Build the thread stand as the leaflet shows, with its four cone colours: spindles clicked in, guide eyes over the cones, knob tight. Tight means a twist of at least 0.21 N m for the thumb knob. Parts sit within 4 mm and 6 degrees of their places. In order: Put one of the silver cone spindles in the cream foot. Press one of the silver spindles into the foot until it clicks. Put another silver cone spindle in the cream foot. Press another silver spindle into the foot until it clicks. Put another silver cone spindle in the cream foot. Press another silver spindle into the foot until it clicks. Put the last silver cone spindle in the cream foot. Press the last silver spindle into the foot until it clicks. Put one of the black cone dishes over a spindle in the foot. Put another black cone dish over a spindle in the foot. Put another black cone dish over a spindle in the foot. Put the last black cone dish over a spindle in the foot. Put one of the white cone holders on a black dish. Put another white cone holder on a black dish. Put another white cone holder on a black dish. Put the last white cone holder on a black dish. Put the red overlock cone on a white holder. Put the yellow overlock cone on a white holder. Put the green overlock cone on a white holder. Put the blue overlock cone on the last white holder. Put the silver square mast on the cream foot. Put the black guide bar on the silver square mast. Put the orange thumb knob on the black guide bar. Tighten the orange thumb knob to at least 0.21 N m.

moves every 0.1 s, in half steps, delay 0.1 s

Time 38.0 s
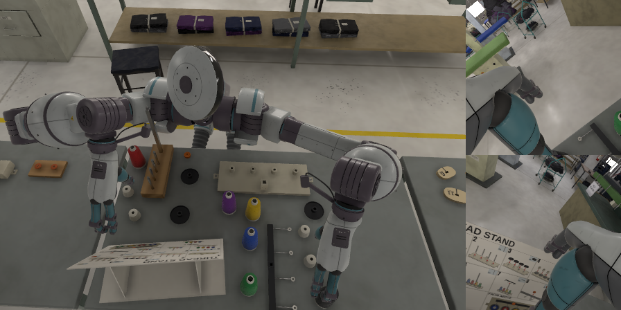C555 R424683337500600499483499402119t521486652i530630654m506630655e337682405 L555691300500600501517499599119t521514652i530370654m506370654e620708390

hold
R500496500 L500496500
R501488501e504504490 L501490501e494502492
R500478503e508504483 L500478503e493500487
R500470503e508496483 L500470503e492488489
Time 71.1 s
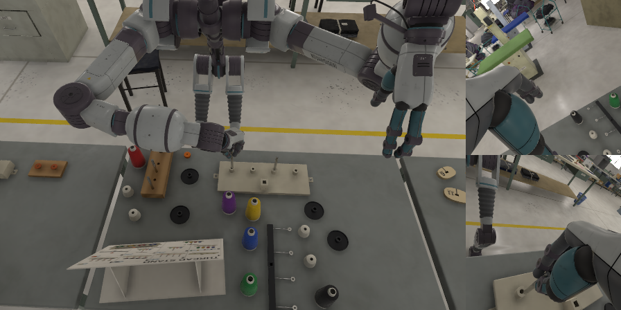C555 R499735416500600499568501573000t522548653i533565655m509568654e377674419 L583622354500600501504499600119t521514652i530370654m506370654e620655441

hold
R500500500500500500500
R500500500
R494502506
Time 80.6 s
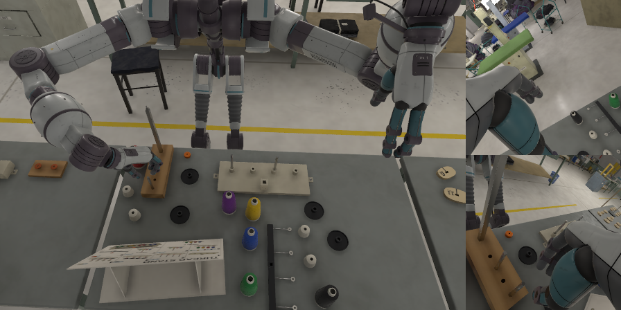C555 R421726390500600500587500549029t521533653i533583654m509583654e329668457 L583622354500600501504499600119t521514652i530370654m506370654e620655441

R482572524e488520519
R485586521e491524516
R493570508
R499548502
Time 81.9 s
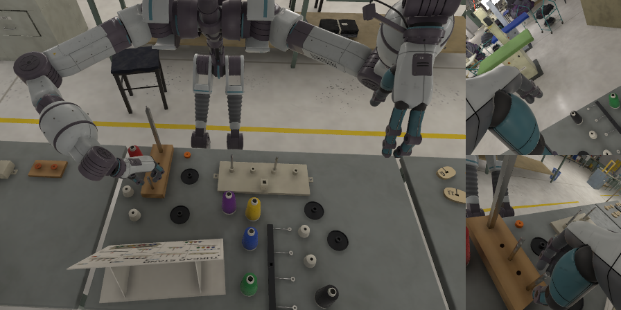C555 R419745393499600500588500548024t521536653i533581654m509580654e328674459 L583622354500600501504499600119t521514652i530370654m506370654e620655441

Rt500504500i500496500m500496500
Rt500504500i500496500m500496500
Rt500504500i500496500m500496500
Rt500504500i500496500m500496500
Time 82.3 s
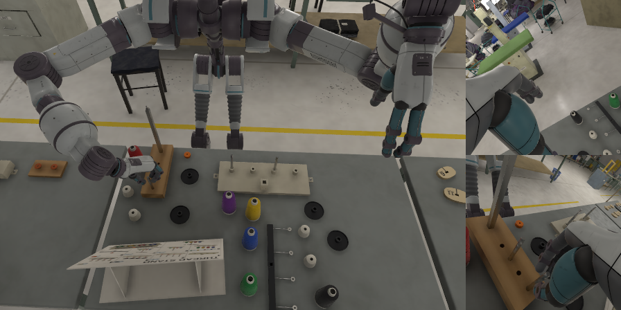C555 R419745393499600500588500548014t522541653i533576654m509575654e328674459 L583622354500600501504499600119t521514652i530370654m506370654e620655441

Rt500504500i500496500m500496500
Rt500505500i500496500m500495500
Rt500505500i500496500m500495500
Rt500505500i500496500m500495500
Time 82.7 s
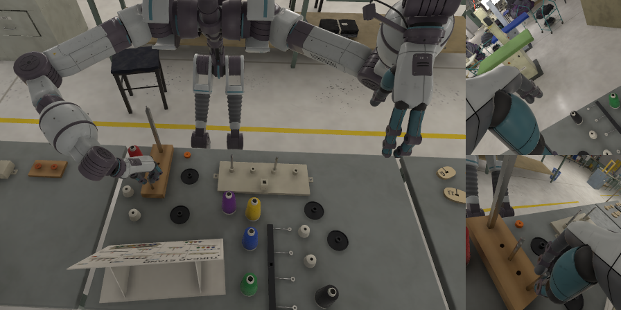C555 R419745393499600500588500548004t522547653i533571654m509570654e328674459 L583622354500600501504499600119t521514652i530370654m506370654e620655441

Rt500502500i500495500m500495500
Rt500502499i500499500m500499500
Rt500504498i500499499m500500499
hold
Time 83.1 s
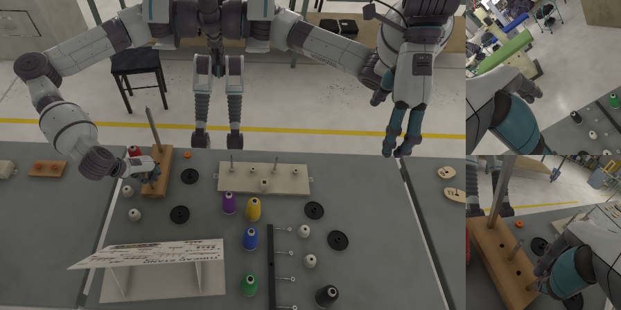C555 R419745393499600500588500548000t522548654i534569655m509567655e328674459 L583622354500600501504499600119t521514652i530370654m506370654e620655441

Rt500505499i500498499m500498499
R500498500
R500490500
R500476500
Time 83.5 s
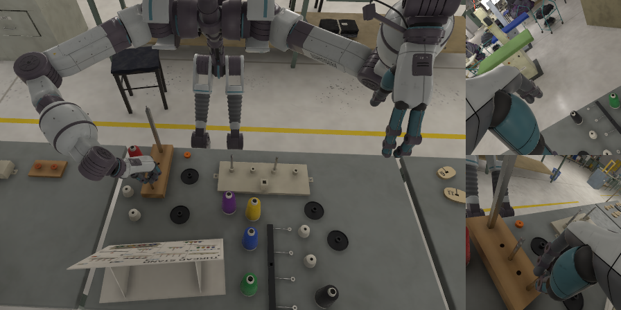C555 R419745393499600501588500548000t522549653i534569654m509567654e328674459 L583622354500600501504499600119t521514652i530370654m506370654e620655441

R500456500
R505440504e495474503
R530434520e499470498
R557436538500498500500e505474489
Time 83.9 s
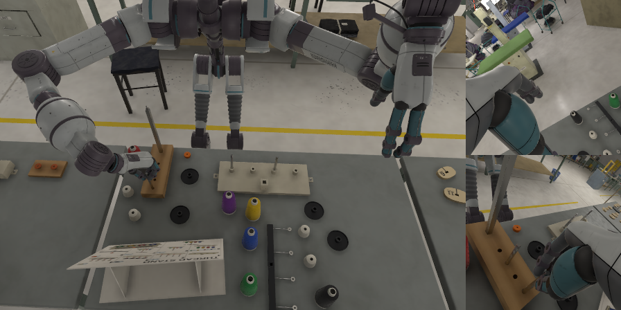C555 R419735394500600500588500548000t522550653i534569654m509567654e327670460 L583622354500600501504499600119t521514652i530370654m506370654e620655441

R578448553500496500500e509486486
R584460559500496500500e515488479
R588470560e521490473
R591474557501498498500e525490468
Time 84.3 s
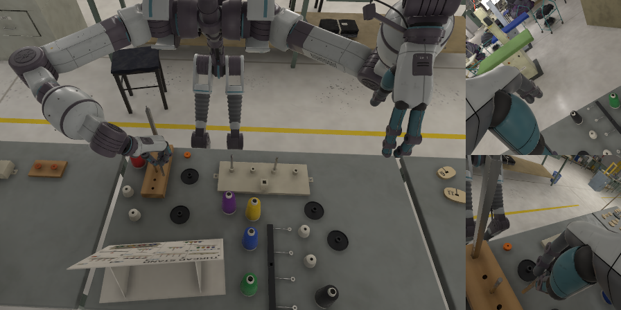C555 R436725405499600500587501550000t522550653i534569654m509567654e330666456 L583622354500600501504499600119t521514652i530370654m506370654e620655441

R597478553501496498500e531494459
R600484549e542496450
R604488544502498499500e551500444
R605492540502498499500e558500440
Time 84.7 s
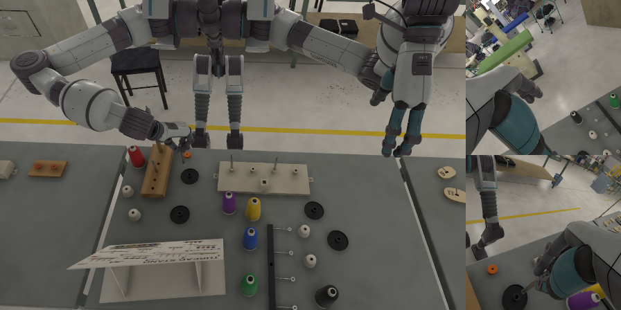C555 R456721415499600500586501551000t522550653i534569654m509567654e339665445 L583622354500600501504499600119t521514652i530370654m506370654e620655441

R606494537501496498500e566496436
R607498533e572496436
R610498532499496498500e578498436
R610498530e588498437
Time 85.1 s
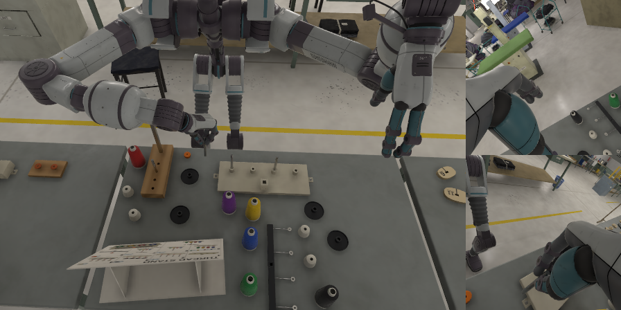C555 R478720423499600500585501553000t522550653i534569654m509567654e354664431 L583622354500600501504499600119t521514652i530370654m506370654e620655441

R609502527501498498500e589500442
R609504525501498498500e597500444
R610506523e602500448
R611506519499498498500e604502453
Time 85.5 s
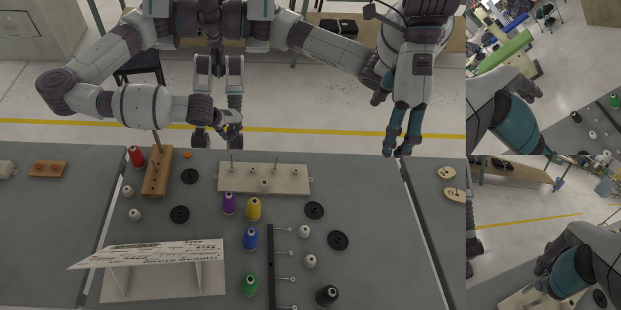C555 R501720428498600500583501555000t522550653i534569654m509567654e374663419 L583622354500600501504499600119t521514652i530370654m506370654e620655441

R612504518499496498500e607500458
R612508516e610502463
R612508511499498498500e610504469
R611510507499498498500e610506475
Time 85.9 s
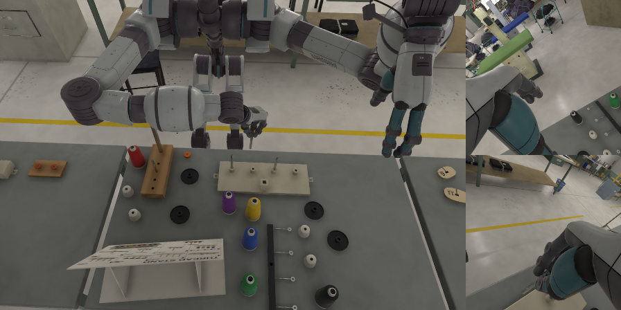C555 R524722432499600500582501557000t522550653i534569654m509567654e397663411 L583622354500600501504499600119t521514652i530370654m506370654e620655441

R613510501499496498500e613508480
R612514490e611510486
R606518474499498498500e605516492
R599522457499498498500e595522498
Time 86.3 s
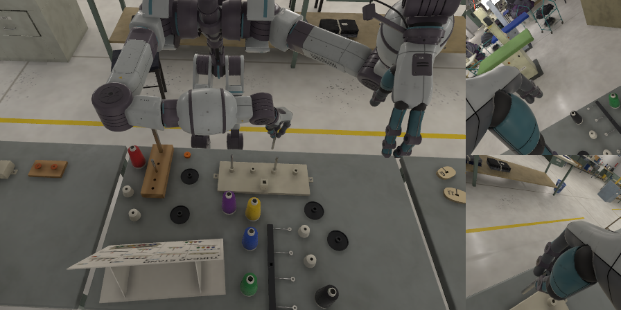C555 R547724431499600500581501559000t522550653i534569654m509567654e420665407 L583622354500600501504499600119t521514652i530370654m506370654e620655441

R585530440499498498500e587528502
R571538434499498498500e572532505
R546544445
R527546466
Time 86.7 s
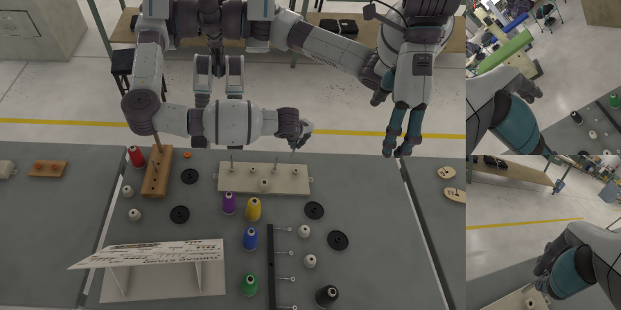C555 R564730419499600501580500560000t522550653i534569654m509567654e436672408 L583622354500600501504499600119t521514652i530370654m506370654e620655441

R512530483498500499500
hold
hold
R498500499498500499500
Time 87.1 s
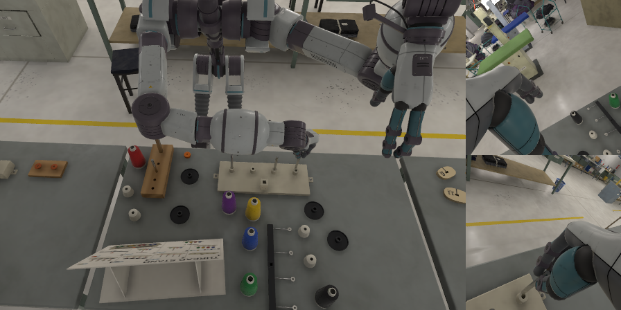C555 R566735416500600500580500560000t522550653i534569654m509567654e438674409 L583622354500600501504499600119t521514652i530370654m506370654e620655441

R499500498
R499500491
R496498484
R498500487
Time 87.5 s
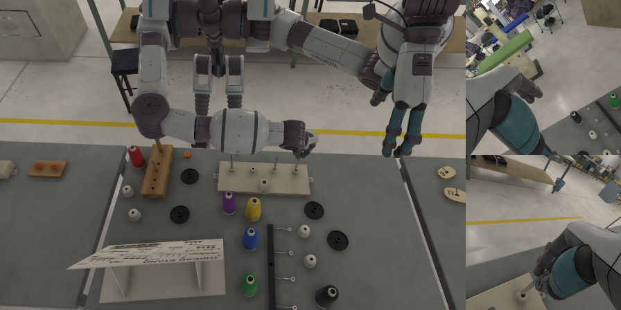C555 R566735415500600500580500560000t522550653i534569654m509567654e437675409 L583622354500600501504499600119t521514652i530370654m506370654e620655441

hold
hold
hold
hold
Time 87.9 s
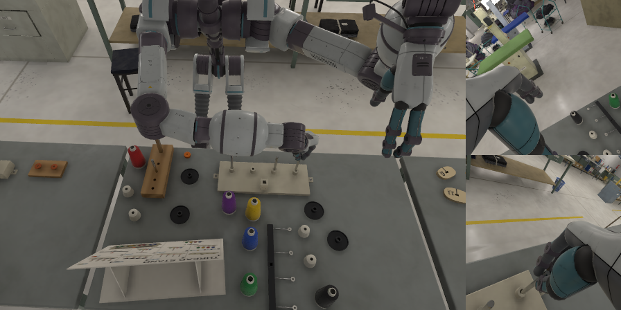C555 R565735414500600500580500560000t522550653i534569654m509567654e437675409 L583622354500600501504499600119t521514652i530370654m506370654e620655441

R501502502
R503504505
R505504506
R505506504
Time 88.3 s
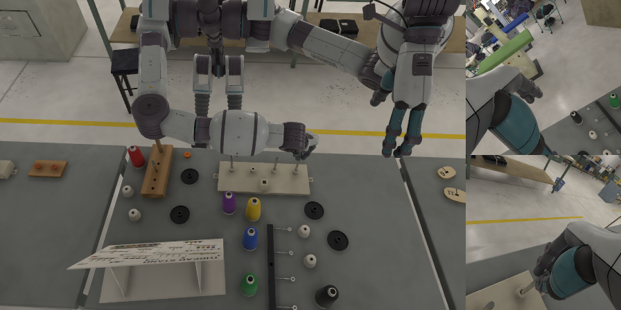C555 R566736414500600500580500560000t522550653i534569654m509567654e438675409 L583622354500600501504499600119t521514652i530370654m506370654e620655441

R502508501
R500510500
R500510500
R499512502e500500500
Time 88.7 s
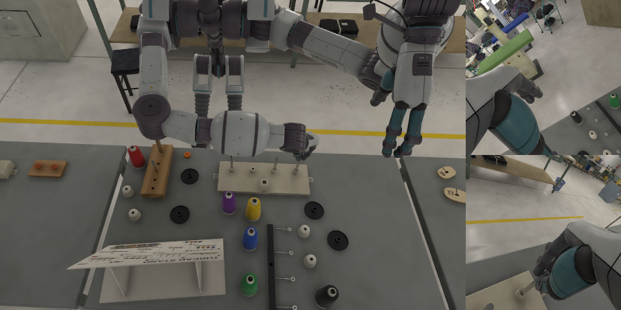C555 R566738414500600500580500560000t522550653i534569654m509567654e438677409 L583622354500600501504499600119t521514652i530370654m506370654e620655441

R500510500
R499508498
R498510499
R498510499
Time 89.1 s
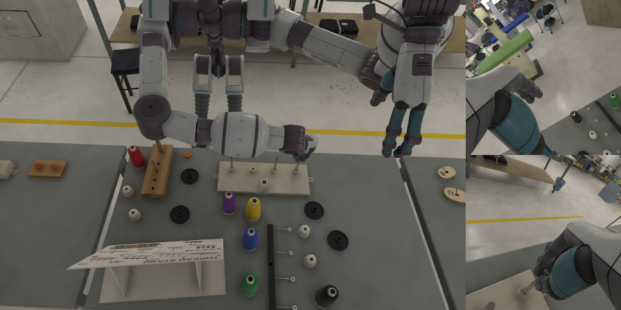C555 R566740414500600500580500560000t522550653i534569654m509567654e438677409 L583622354500600501504499600119t521514652i530370654m506370654e620655441

R498508499
R499508498
R499510498
R498510499
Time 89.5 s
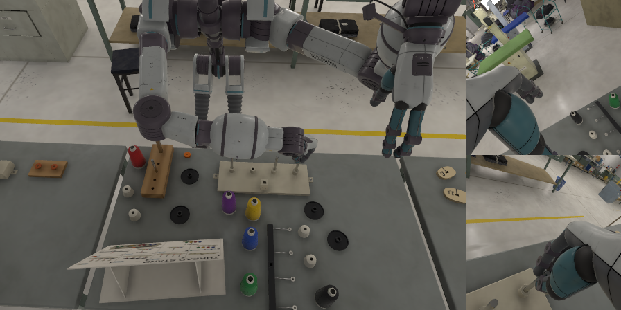C555 R566742414500600500580500560000t522550653i534569654m509567654e438678409 L583622354500600501504499600119t521514652i530370654m506370654e620655441

R498508499
R500500500
hold
hold
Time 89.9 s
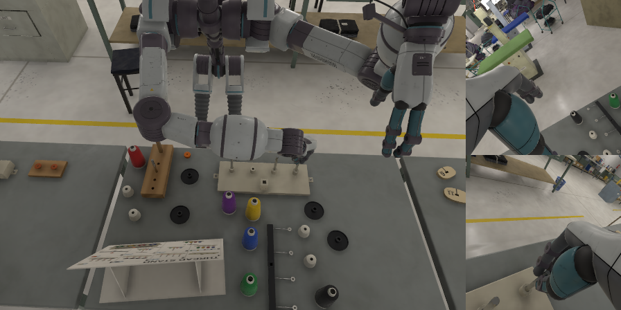C555 R566743414500600500580500560000t522550653i534569654m509567654e438679409 L583622354500600501504499600119t521514652i530370654m506370654e620655441

hold
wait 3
Rt500501499i499500500m500501500
Rt500493500i500506500m500507500
Rt500486500i501511500m500513500
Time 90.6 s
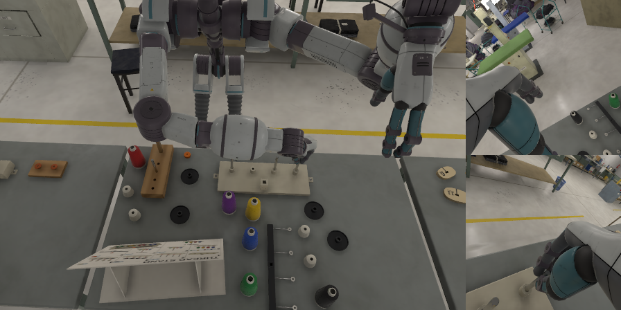C555 R566743414500600500580500560001t522549653i534571655m509569654e438679409 L583622354500600501504499600119t521514652i530370654m506370654e620655441

Rt500486500i501511500m500513500
Ri499508500m500509500
Ri499503500
Rm500501500
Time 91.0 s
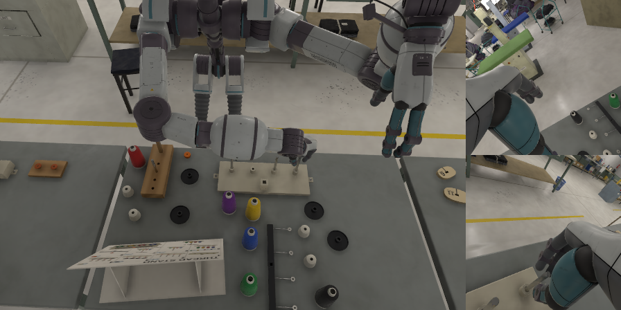C555 R566743414500600500580500560026t522535653i534582654m509582654e438679409 L583622354500600501504499600119t521514652i530370654m506370654e620655441

hold
hold
R500470500
R502444501
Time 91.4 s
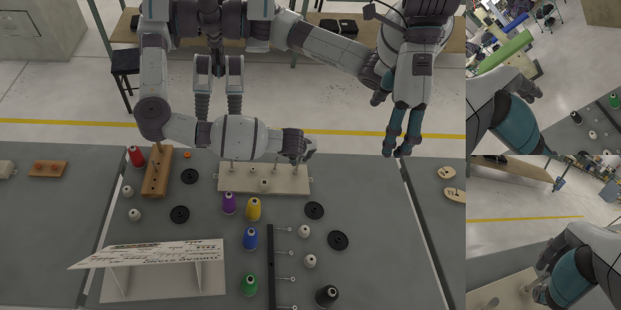C555 R566741414500600500580500560027t522535653i534582654m509582654e438678409 L583622354500600501504499600119t521514652i530370654m506370654e620655441

R512446508
R523472520e521480500
R530494524e529490502
R530504520e526496504
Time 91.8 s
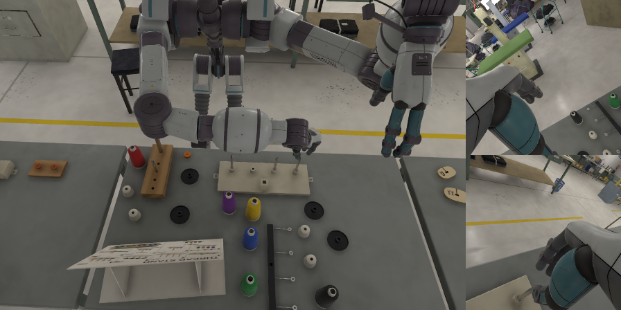C555 R570733417500600500580500560027t522535653i534582654m509582654e441674409 L583622355500600501504499600119t521514652i530370654m506370654e620655441

R517510512
R505510504
R498510499
R500508500
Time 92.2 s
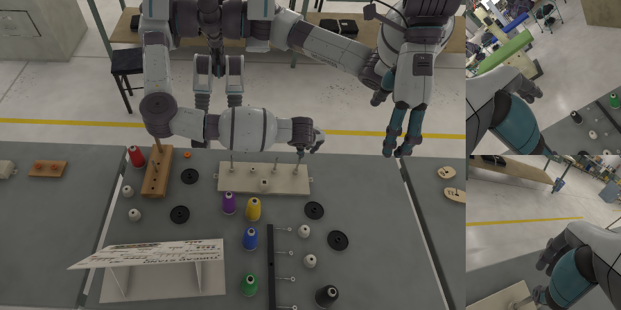C555 R572735419500600500580501560026t522535653i534582654m509582654e443674409 L583622354500600501504499600119t521514652i530370654m506370654e620655441

R500512500
R500514500
R501518498t499498501
R501520498t498497501
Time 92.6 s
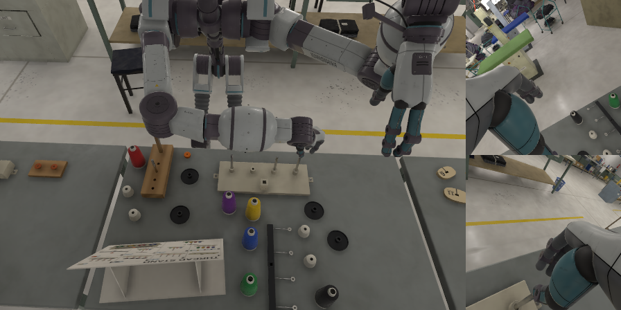C555 R572736419499600499580501560026t522536652i534582654m509582654e444675409 L583622355500600501504499600119t521514652i530370654m506370654e620655441

R501520498t499497501
R499518498
R499504498
R501490498
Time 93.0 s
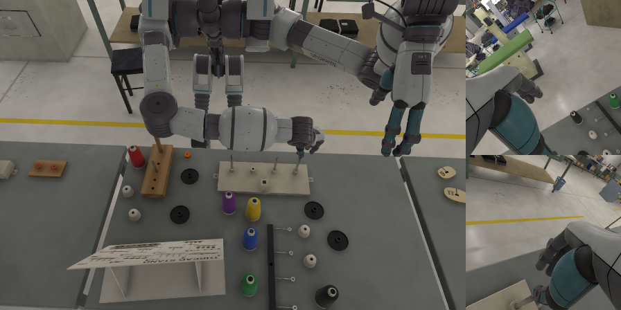C555 R572736419499600499580502560026t521536653i534582654m509582654e444674409 L583622355500600501504499600119t521514652i530370654m506370654e620655441

R501486498t500496501
Rt500499500
Rt501501500
hold
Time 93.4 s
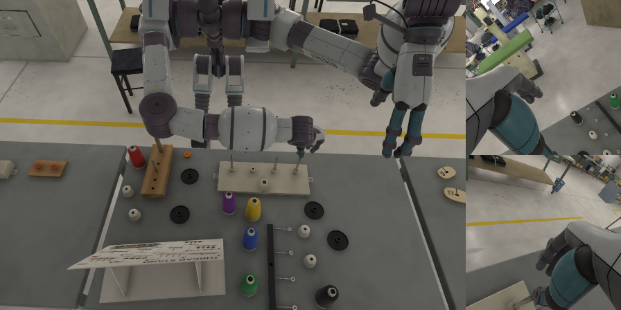C555 R572734419500600500580501560029t521533653i534582654m509582654e443674409 L583622354500600501504499600119t521514652i530370654m506370654e620655441

R500498500t501500500i500501500m500501500
R501486498e501486498
R494472498e495478496
R466464500e469476493
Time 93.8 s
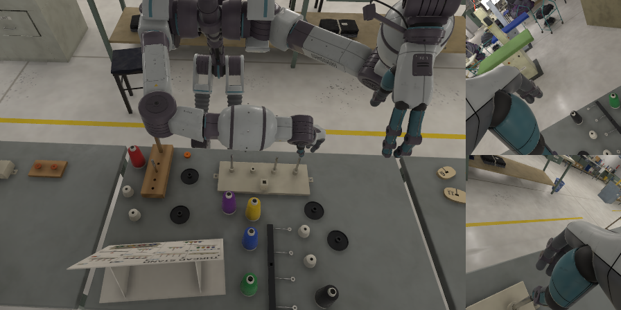C555 R572731418500600500580500560029t522533653i534582654m509583654e443672409 L583622354500600501504499600119t521514652i530370654m506370654e620655441

R435466499500502500500e434478490
R409474497e404486492
R394484497500504500500e390492496
R390494498502504501500e387498501
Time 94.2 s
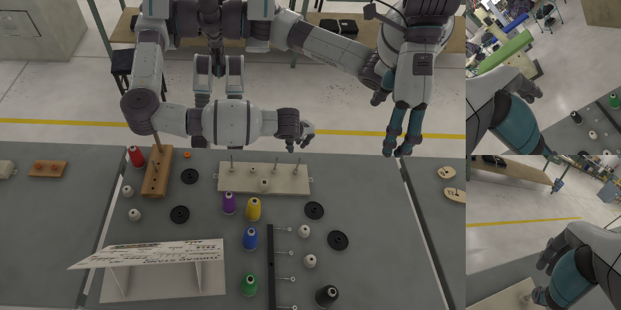C555 R555725419500600499581501559030t522533653i534583654m509583654e425668407 L583622354500600501504499600119t521514652i530370654m506370654e620655441

R390498496e389498506
R390500496502502501500e394502511
R390502496502504501500e392502517
R389502495e395500522
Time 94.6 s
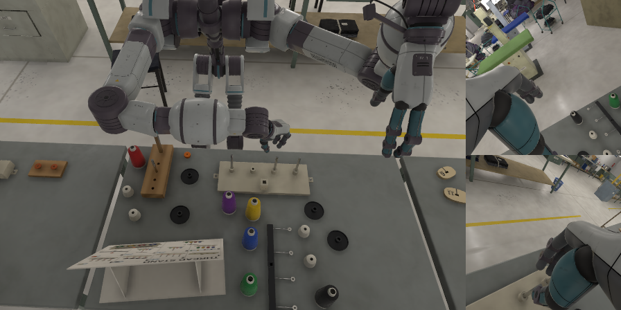C555 R532725418501600499582500557030t522533653i534583654m509583654e402668410 L583622354500600501504499600119t521514652i530370654m506370654e620655441

R389504495501502502500e396502527
R389504493501502502500e396502533
R389504493502504501500e396506539
R390504491502504501500e401502543
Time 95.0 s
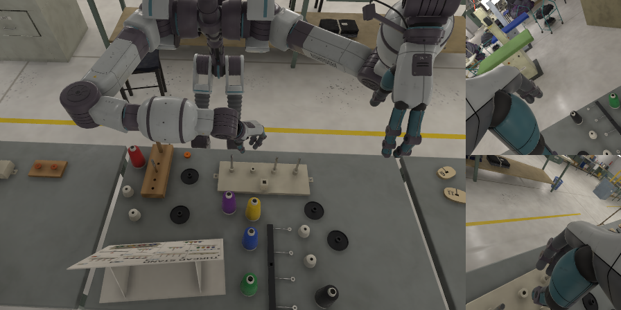C555 R509725417501600499583500555030t522533653i534583654m509583654e379669417 L583622354500600501504499600119t521514652i530370654m506370654e620655441

R390506491e404504546
R391504487501502502500e405498550
R391506487501504502500e408500555
R391504487e413502559
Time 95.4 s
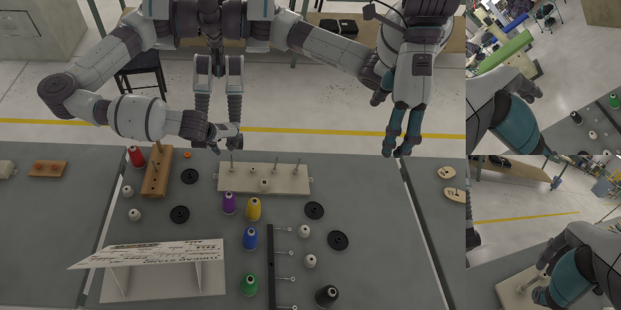C555 R486726415501600499585500553030t522533653i534583654m509583654e359669428 L583622354500600501504499600119t521514652i530370654m506370654e620655441

R390504489502502501500e418504563
R389502487502502501500e419500567
R389502487501504502500e425496567
R390500489501504502500e431492567
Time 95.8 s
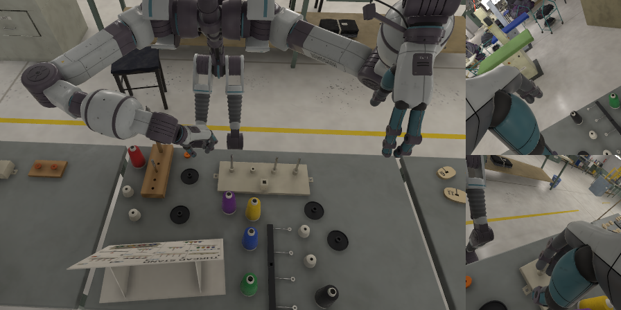C555 R463727414501600500586499551030t522533653i534583654m509583654e342669442 L583622354500600501504499600119t521514652i530370654m506370654e620655441

R391500487e435492568
R391498487499502502500e438494571
R391498487499504502500e445496571
R393498488e450494568
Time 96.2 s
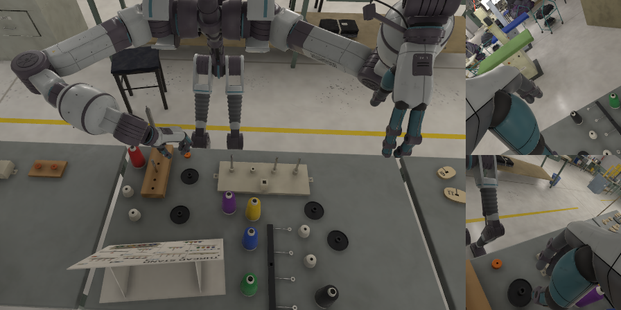C555 R440727412501600499587500549030t522533653i534583654m509583654e329668458 L583622354500600501504499600119t521514652i530370654m506370654e620655441

R399498488502502501500e458496562
R416500489e468492549
R438500491e479492533
R466500496e491500516
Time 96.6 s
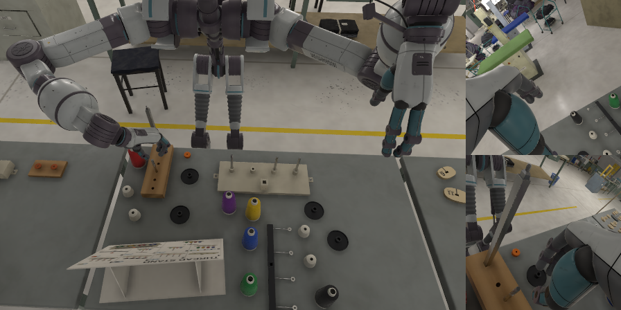C555 R423726410501600500588499548030t522533653i534583654m509583654e322667469 L583622354500600501504499600119t521514652i530370654m506370654e620655441

Re496500507
hold
hold
R494538513499502502500
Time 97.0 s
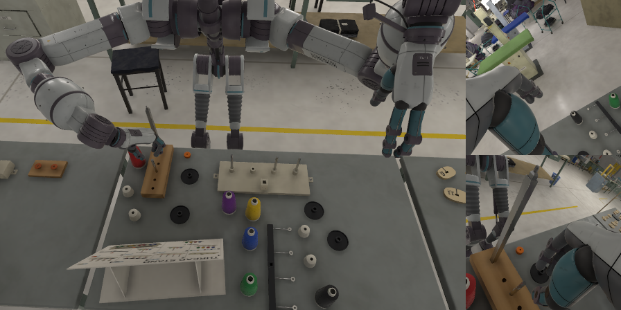C555 R421726410501600500588500548030t522533653i534583654m509583654e321667470 L583622354500600501504499600119t521514652i530370654m506370654e620655441

R489574524
R489588522
R495572509e501520502
R499548502e503508497
